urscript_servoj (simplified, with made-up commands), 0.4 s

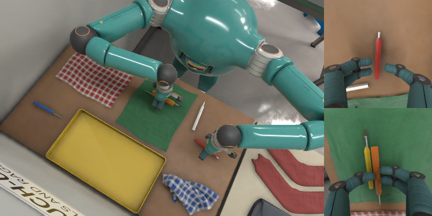R joints 125 54 -76 128 100 -87 102, 363 -48 828, 0 0 -100, 100 0 0, 9, tips 0 -15 129, 12 11 130, -12 12 130. L joints 142 82 -106 122 -75 75 53, 452 216 832, 1 1 -100, 98 -20 1, 24, tips 0 21 130, 12 -20 130, -12 -20 130. Torso joints 313. Base. Camera 670 58 1669, -31 -10 -95, -48 87 7
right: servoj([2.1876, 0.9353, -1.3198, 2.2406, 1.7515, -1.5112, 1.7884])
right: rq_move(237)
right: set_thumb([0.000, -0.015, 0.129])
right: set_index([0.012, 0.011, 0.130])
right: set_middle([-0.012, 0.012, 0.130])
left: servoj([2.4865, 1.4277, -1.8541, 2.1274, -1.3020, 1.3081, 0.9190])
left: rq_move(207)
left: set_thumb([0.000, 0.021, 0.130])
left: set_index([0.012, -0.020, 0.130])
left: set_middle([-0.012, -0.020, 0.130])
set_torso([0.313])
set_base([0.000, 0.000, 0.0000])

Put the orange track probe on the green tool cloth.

right: servoj([2.1852, 0.9368, -1.3211, 2.2405, 1.7482, -1.5093, 1.7903])
right: rq_move(255)
right: set_thumb([0.000, -0.012, 0.128])
right: set_index([0.012, 0.008, 0.129])
right: set_middle([-0.012, 0.009, 0.129])
left: servoj([2.4810, 1.4284, -1.8558, 2.1309, -1.3100, 1.3029, 0.9228])
left: rq_move(208)
left: set_index([0.012, -0.019, 0.130])
left: set_middle([-0.012, -0.019, 0.130])
set_base([0.000, 0.000, -0.0001])
